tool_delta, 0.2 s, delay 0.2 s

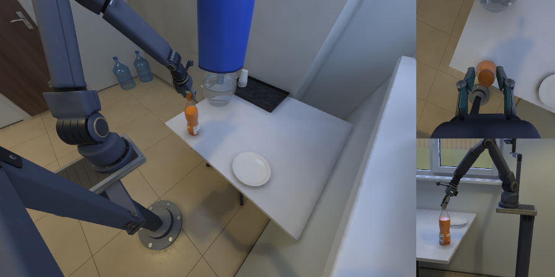R -94 417 612, 14 90 41, 95 1 -32, 44. Camera 693, 0 78 62, 100 0 0

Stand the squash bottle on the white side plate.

R499501503500528500460
